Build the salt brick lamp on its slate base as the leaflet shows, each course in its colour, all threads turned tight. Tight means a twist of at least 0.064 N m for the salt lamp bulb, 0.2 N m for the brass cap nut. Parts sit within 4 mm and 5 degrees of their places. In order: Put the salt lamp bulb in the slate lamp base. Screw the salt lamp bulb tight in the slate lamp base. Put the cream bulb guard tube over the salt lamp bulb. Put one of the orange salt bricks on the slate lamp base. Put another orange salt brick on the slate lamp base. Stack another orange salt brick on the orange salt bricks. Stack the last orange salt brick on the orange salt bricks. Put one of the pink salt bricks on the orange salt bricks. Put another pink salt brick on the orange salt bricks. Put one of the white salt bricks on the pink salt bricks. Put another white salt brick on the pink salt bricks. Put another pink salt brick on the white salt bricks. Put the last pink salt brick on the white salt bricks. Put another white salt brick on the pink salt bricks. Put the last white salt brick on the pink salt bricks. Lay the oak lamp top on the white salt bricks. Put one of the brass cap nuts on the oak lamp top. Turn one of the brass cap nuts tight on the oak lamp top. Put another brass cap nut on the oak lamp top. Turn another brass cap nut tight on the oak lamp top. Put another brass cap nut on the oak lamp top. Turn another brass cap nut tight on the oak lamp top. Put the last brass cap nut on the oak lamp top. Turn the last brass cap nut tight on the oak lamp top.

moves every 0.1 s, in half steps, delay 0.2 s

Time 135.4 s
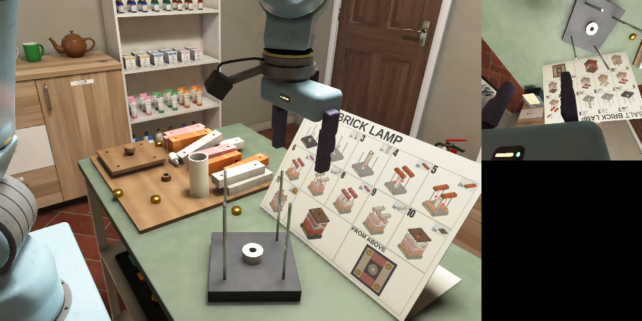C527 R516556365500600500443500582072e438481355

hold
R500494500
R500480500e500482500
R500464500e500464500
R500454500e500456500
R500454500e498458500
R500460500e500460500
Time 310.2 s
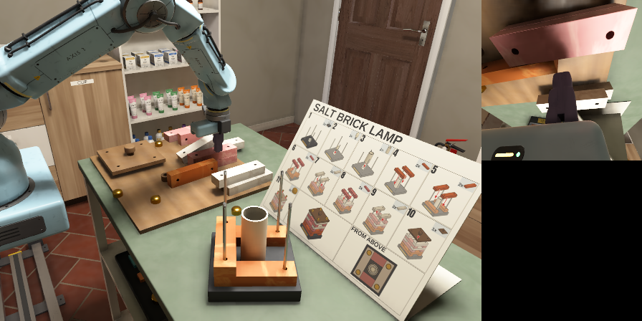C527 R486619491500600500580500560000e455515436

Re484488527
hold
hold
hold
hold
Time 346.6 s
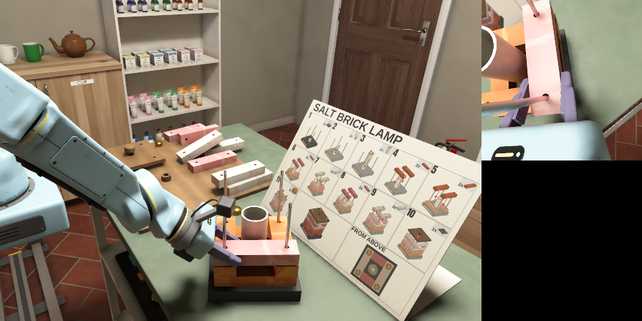C527 R503615373579561503503501400040e421520340

hold
R498500500
R498504500e504502501
R500506500
R500498500e498502498
Re495504497
hold
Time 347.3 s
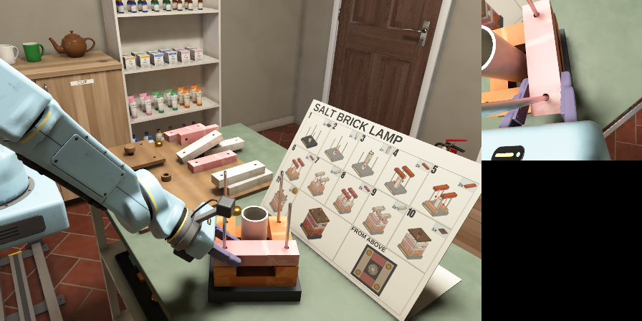C527 R502615373579561503503500400040e422519341

hold
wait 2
R500500498500500500510
R500500498500500500509
hold
hold
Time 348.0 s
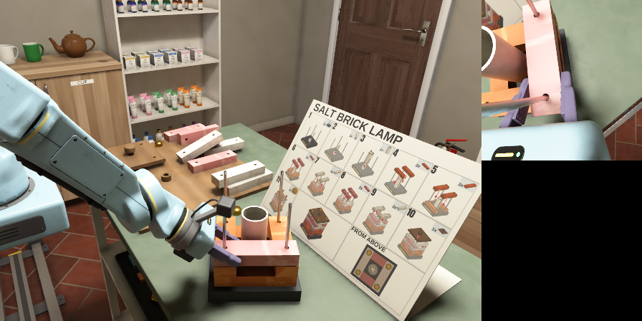C527 R503615373579561502503500400042e421519340

hold
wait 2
R488484500
R475466497
R467442497500498500500
R467424499500496500500
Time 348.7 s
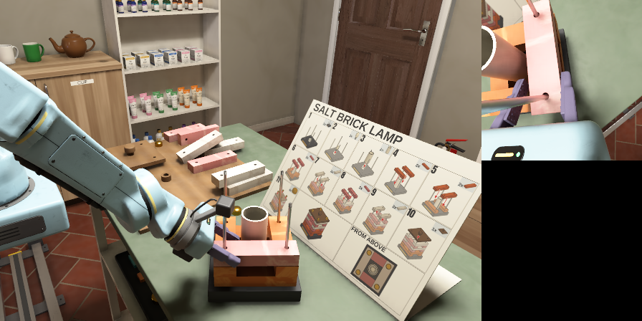C527 R502614373579561503503500400049e420518340

R476410501500494500500
R487406508500492500500
R499410524500490500500
R510420541500490500500
R517446564500490500500
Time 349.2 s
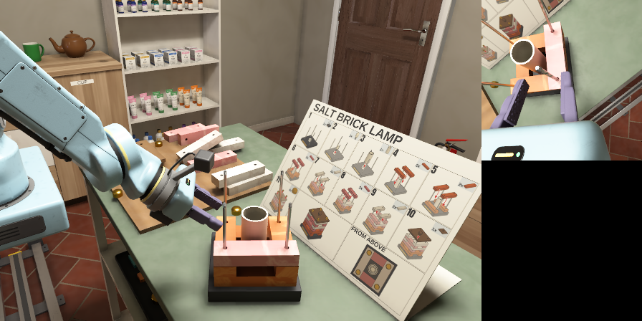C527 R494590373579561507508500400049e403495349

R522468584500488500500
R526486597500488500500
R526500601500490500500
R523510604500490500500
R519512604500488500500e558500556
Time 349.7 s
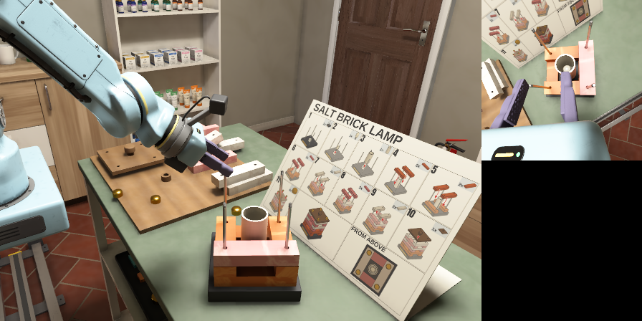C527 R500579395578561515519500402049e411488363

R517514603500488500500e557502557
R513516603500490500500e556508553
R509520604500490500500
R503522605500488500500
R497524604500488500500
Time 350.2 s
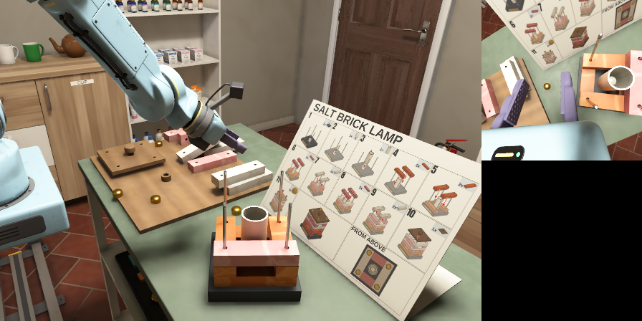C527 R505583424576561523529501404049e427490378

R490526602500488500500
R484528601500488500500
R477532596500490500500
R469536591500490500500
R460540588500488500500
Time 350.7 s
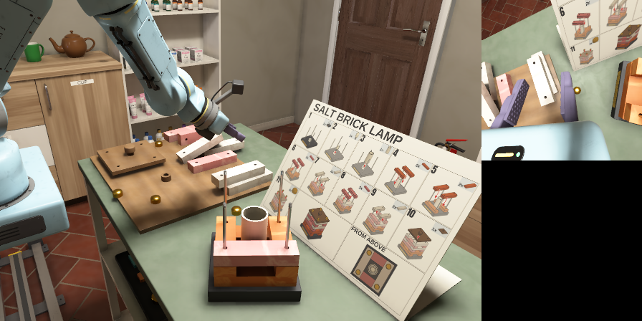C527 R503590450573562530538500408049e438495390

R453546583500488500500
R450552578500488500500
R450558572500488500500
R449564566500488500500
R453568555500490500500
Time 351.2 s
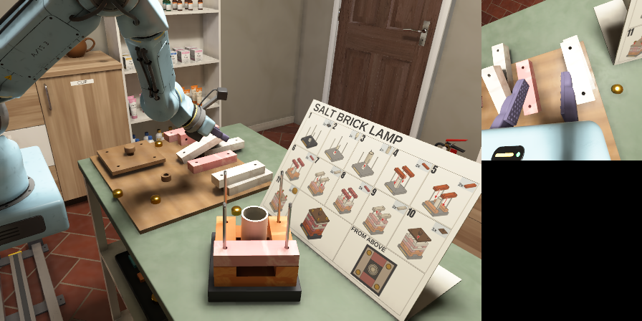C527 R492602474569562538548500412049e451505405

R460568544500490500500
R468558533500492500500
R479542523500494500500
R488522512
R496506503
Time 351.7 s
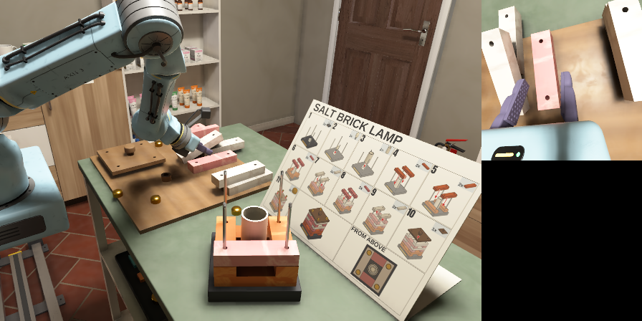C527 R480620488565562544556500417049e463524417

hold
hold
R500512500500502500500
R498526500
R498536502500502500500
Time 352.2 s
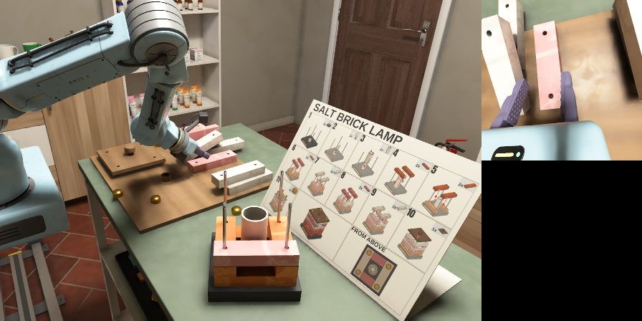C527 R479623490565562545557500418049e464527419

R500538502
R500532500
R500522498
R500510500
hold
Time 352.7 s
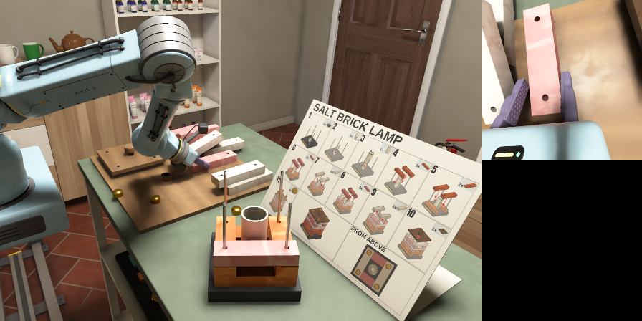C527 R478631490565562544556500417049e467536420

hold
hold
R498500502500500500484
Re503512492
R498500502e506520483
R500500502e506518483
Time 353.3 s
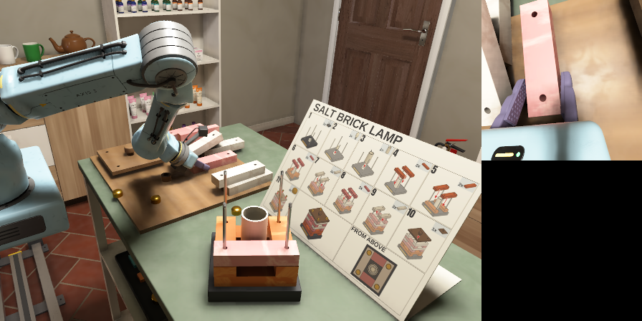C527 R478633490565562544556500417046e468538421

Re503510493
hold
R500500500500500500490
hold
hold
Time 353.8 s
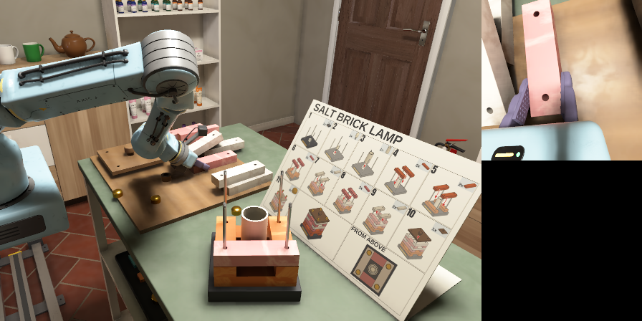C527 R478633491566562544556500417040e469541418

hold
hold
R500490500
R500478498
R501458494502502498500
R504442485502506498500
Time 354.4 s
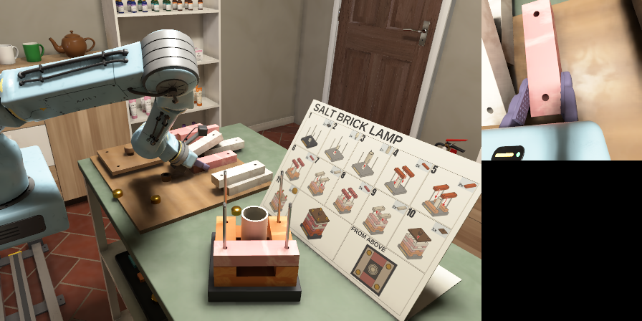C527 R478632491565562544556500417040e468540418

R510430470500510500500
R514424456500512500500
R518422445502514498500
R522422438502516498500
R525422432500518500500
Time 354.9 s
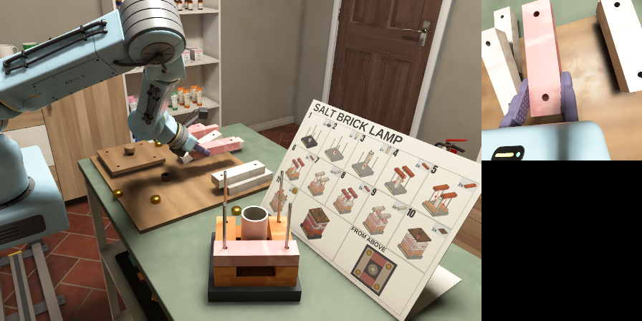C527 R480616484568562539550500413040e462523412

R524426428500518500500
R526432424500518498500
R529436419500518498500
R529440417500518500500
R530446413500518500500
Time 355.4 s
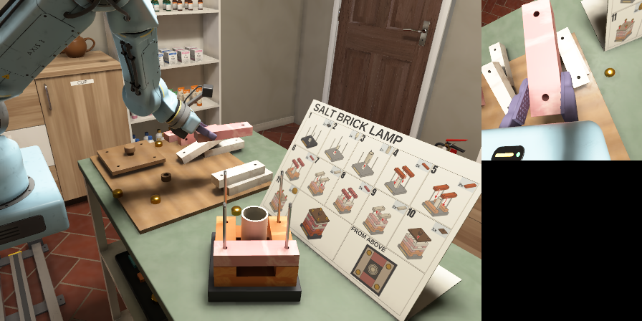C527 R487596465574562527535500406040e446500399

R531456409500518498500e441466454
R533464406500518498500
R535470402502518498500
R533476402502516498500
R533484404500516498500
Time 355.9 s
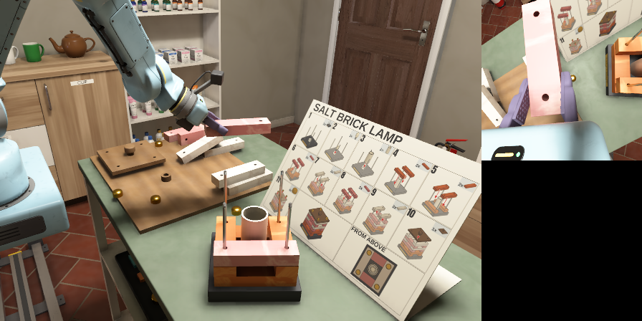C527 R496582438577562513517499402040e426486386

R530490411500516498500
R523494432500512500500
R517496451500508500500
R509498475500504498500
R503498492
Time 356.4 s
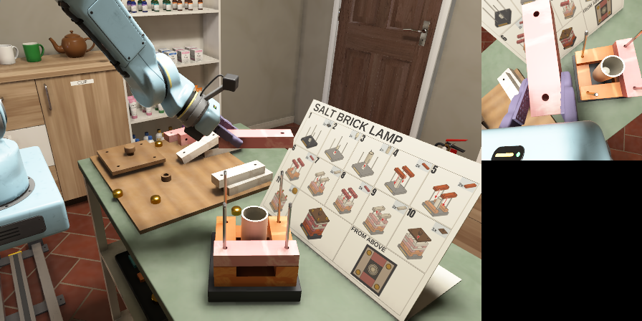C527 R504579415578562503504499400040e421485379

hold
hold
hold
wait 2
R495504482
R491510463502500498500
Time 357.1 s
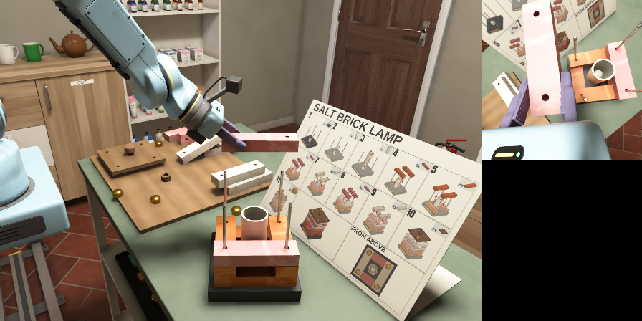C527 R504579413579561502503499400040e421486379

R487516449
R487520449502500498500
R491516465
R495512480
R499506494
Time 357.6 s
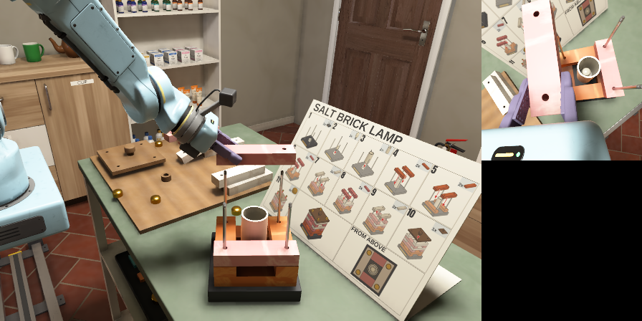C527 R502582403579561502503500400040e418489370

hold
hold
hold
R500500500
R500504500
R500508500
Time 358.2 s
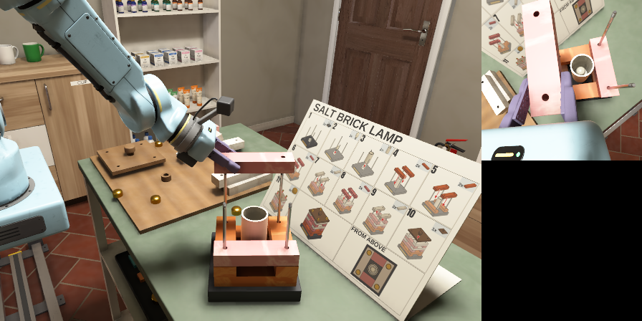C527 R502584400579561502503500400040e418490367

R498508500
R498508500
R500508500
R500506500
hold
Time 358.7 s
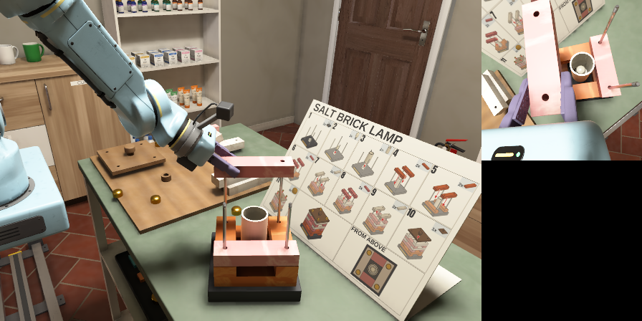C527 R501586400579561502503500400040e420492366

hold
hold
R500512500
R500526500
R500542500502500500500
R498554500
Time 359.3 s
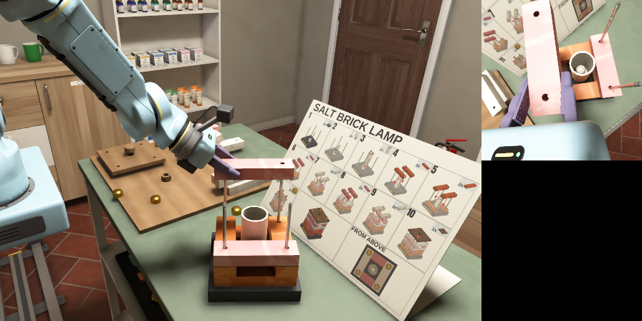C527 R501588400580561502503500400040e421494364

R500560500
R500560500500500500500
R500560500
R500556502
R498548500
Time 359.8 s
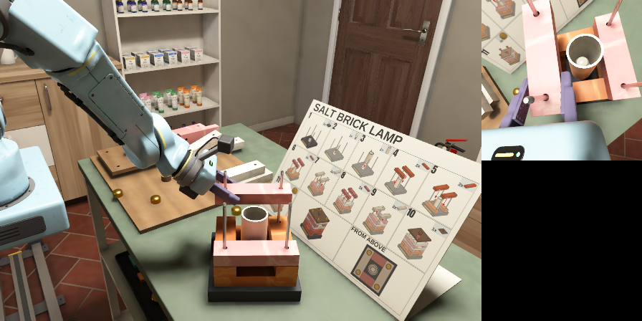C527 R502603400579561502503500400040e431508358

R498534500
R500520500
R500508500
hold
hold
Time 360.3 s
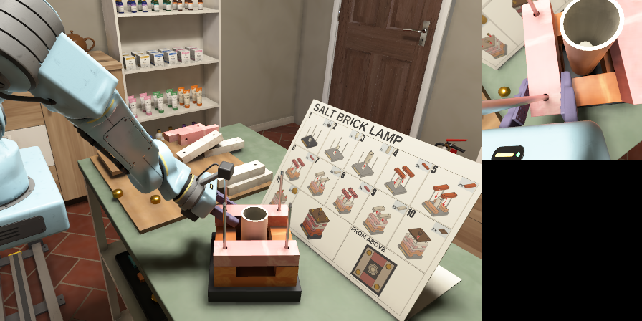C527 R502615400579561502503500400040e437519354

R500498500
hold
R500500500
R500504500
R500506500
R500498500
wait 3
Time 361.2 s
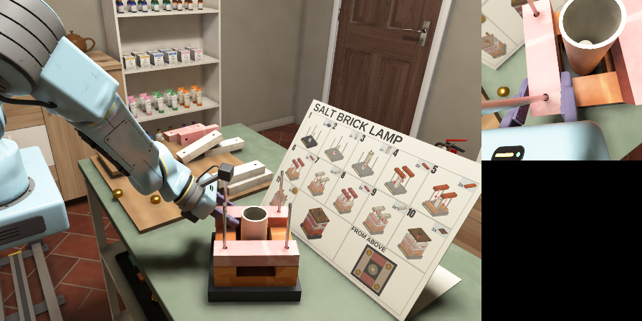C527 R502615400579561502503500400040e437520354

hold
hold
R500500498500500502510
R500500498500500502509
hold
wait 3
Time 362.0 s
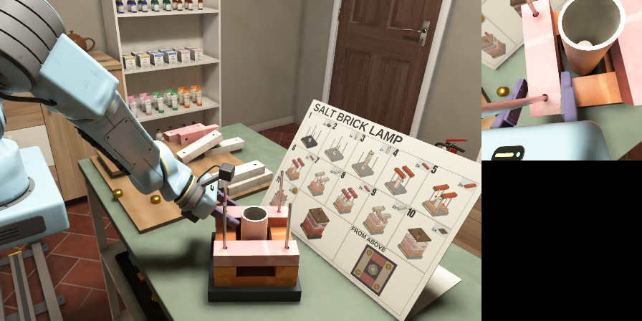C527 R502615400579562502503500400049e437519354

R488484498
R475464497
R467442499500498498500
R467426499
R476408501502494498500
R487402508502490498500
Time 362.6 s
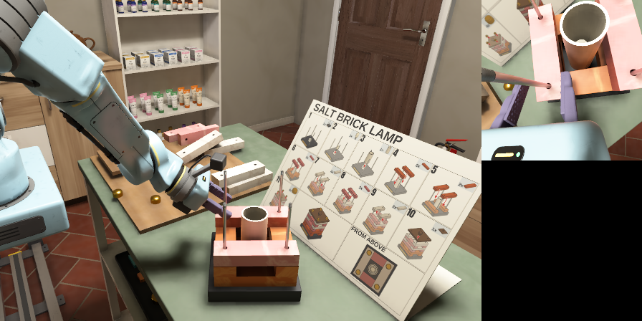C527 R497608400579561503503500400049e431512354

R499408522501490496500
R508420543501490496500
R515446566501488496500
R518466586501488496500
R522486598501488496500
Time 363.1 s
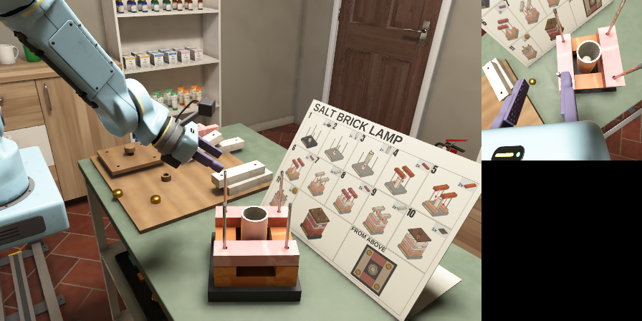C527 R494583405580559510511501401049e415490364

R521502604501488496500
R517512605501488496500
R511514606501488494500
R505516608501488494500
R501518607501488496500
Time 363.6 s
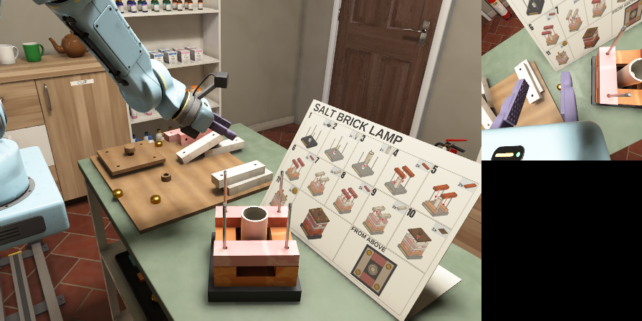C527 R500580435581555521524502403049e430492379

R495522606501488496500
R486524603503488495500
R476528600503488495500
R467532596501488496500
R458536591501488496500
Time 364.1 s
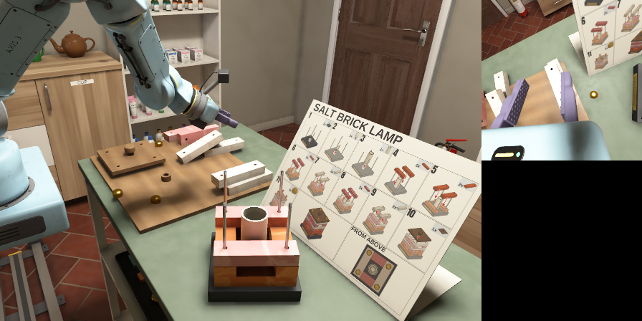C527 R499586461580551530534502406049e443499392

R452540586501488496500
R444544577501488494500
R438550573501488494500e544566568
R439556565501488496500e548588554
R439562557503488495500e551608543
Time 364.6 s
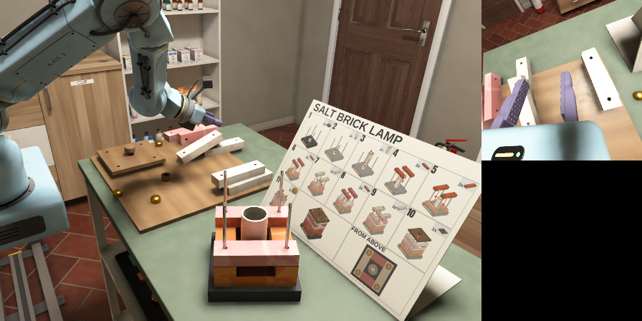C527 R485598488579547540545502411049e458516414

R444568548503488495500e541604547
R449568542501490496500e528592553
R462554530502492498500e522586527
R475542520502494498500e519580505
R489522508500496498500e510546499
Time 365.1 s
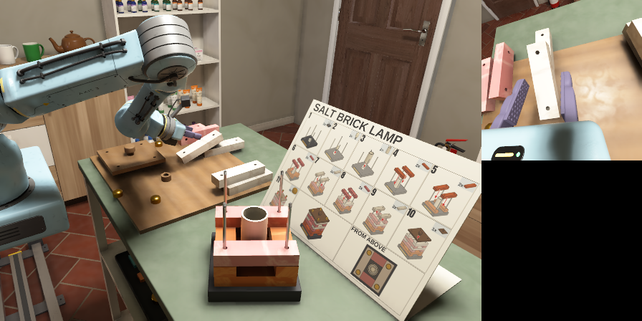C527 R471614501576543548553501415049e467538425

Re502514500
R500500500
R500500500
R500502500
R500514500e505532491
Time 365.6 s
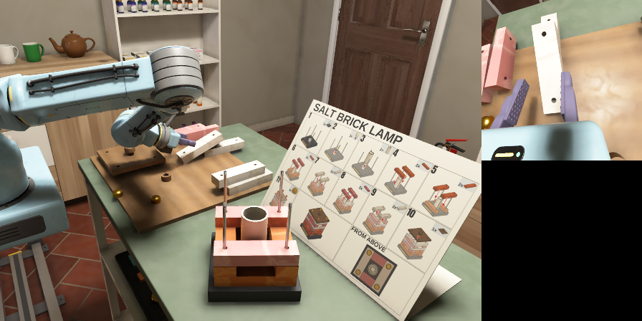C527 R467619504575543551556501417049e470549426

R500526498e509560479
R500536498498502498500e511578476
R500538498
R500532500e504550487
R500522500
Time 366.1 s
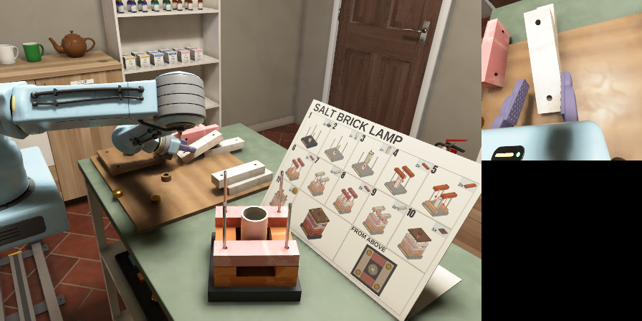C527 R467626503576543549555499416049e471559422

R500512498
hold
R500500500
hold
R500500500500500500484
R500500500
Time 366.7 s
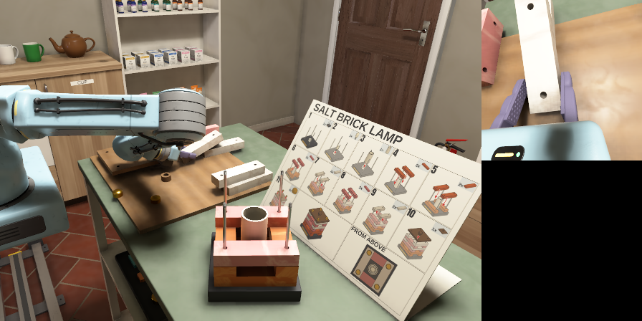C527 R467630503576543549555499416049e472567421

R498500502
hold
R498500502
hold
R500500502500500500490
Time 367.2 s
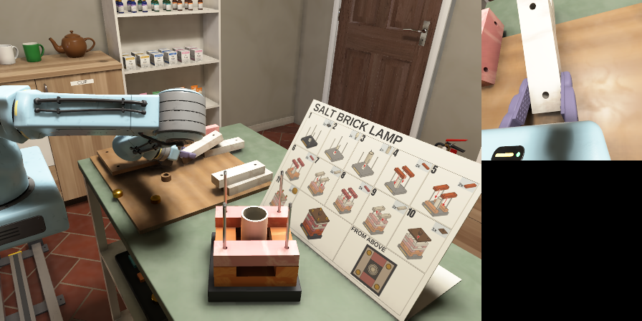C527 R467630503576543550555499417040e472567421

hold
hold
hold
hold
R500490500
R500478500
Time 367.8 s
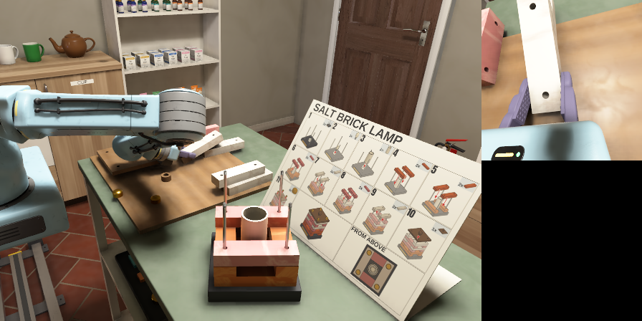C527 R467630504576543550555499417040e472567422

R503462493500498500500
R506450483500494500500
R513442466498490500500
R522438453496486501500
R526436440496482503500
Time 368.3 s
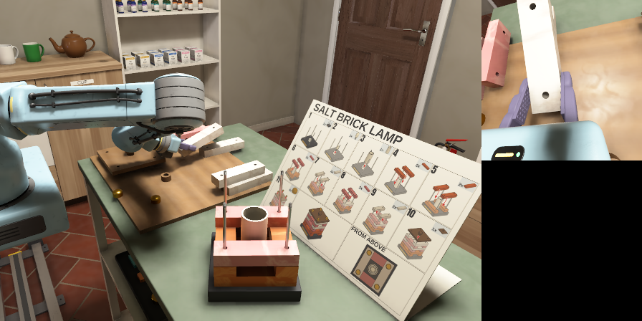C527 R468621501574544551558499418040e472559418

R529438431496480503500
R532440427494480503500
R532444427494480503500
R534448425496480503500
R535448420497480505500
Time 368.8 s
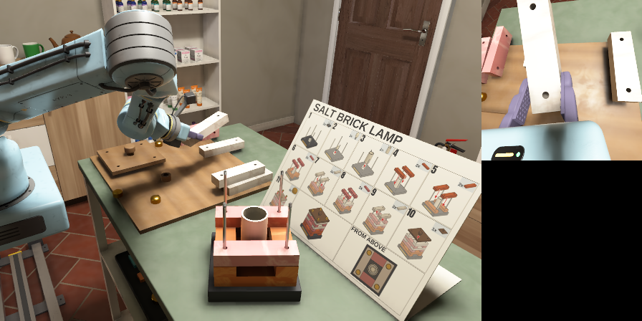C527 R476603482561549562573496432040e459525388

R535452420495480505500
R537456418494478503500
R539458418496478503500
R541462415496480503500
R539466416496480503500
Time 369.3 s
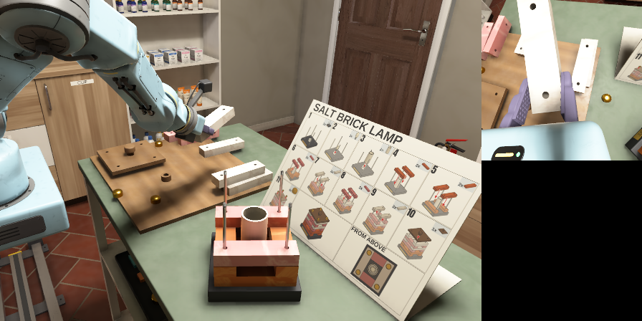C527 R486590459545555570586495449040e439511363

R540470412496480503500
R542472411496480503500
R542476411494480503500
R544480411495480505500e484534462
R542482411497480505500
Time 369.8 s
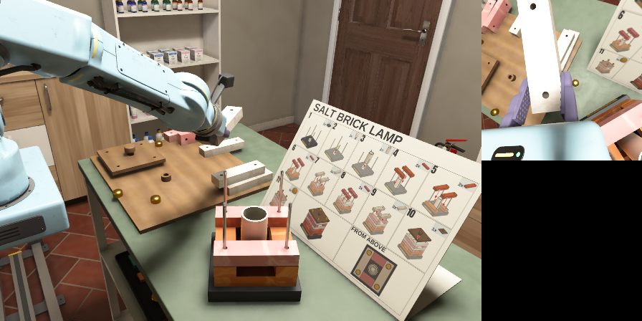C527 R496582435529561574594495467040e427515348

R544486409496480503500
R544488409496480503500
R544492409496482503500
R544494409496482503500e524534499
R542496411495480505500e533538505
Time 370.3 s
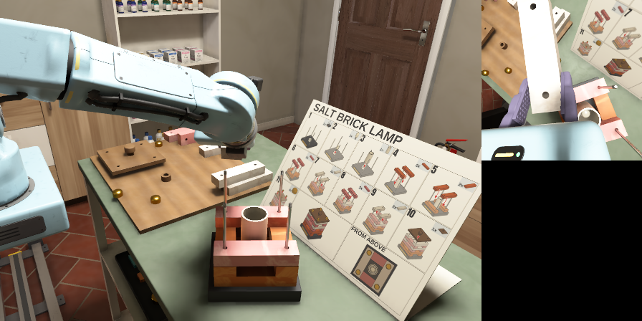C527 R506579412514565575599497485040e426521343

R539500420495482505500
R531500437498486502500
R522500456500490500500
R513500478
R505500495500500502500
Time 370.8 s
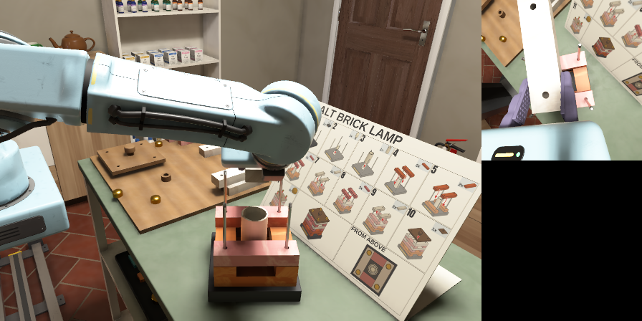C527 R515579390499568573600499502040e435530345

hold
hold
hold
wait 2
R517504492
R536512483502500500500
